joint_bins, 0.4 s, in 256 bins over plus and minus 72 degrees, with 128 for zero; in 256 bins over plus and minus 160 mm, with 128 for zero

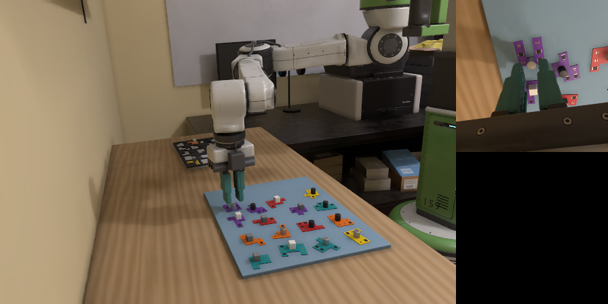R joints 30 87 -98 96 86 -83 -17, 893 105 45, 0 1 -100, -99 12 0, 19. Torso joints 386. Base. Camera 1226 793 404, -41 -86 -32, -89 45 -6

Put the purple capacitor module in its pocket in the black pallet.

128 125 126 127 125 130 128 51 128 128 128 128
